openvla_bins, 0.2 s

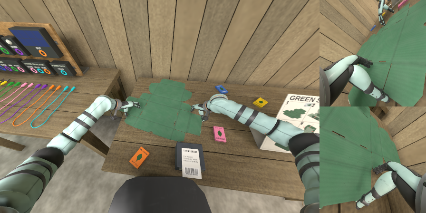R 240 55 681, 15 67 73, -52 -57 64, 81, tips 13 -10 103, 17 89 104, 4 89 105. L -176 31 700, 13 53 84, -79 56 -23, 81, tips 12 10 103, 18 -89 104, 3 -90 105. Base. Head 0 44. Camera 583, 0 -63 -78

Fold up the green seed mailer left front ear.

130 123 131 128 119 117 255 128 128 128 128 128 128 128 128 128 129 141 117 128 119 116 255 128 128 128 128 128 128 128 128 128 128 128 128 128 128
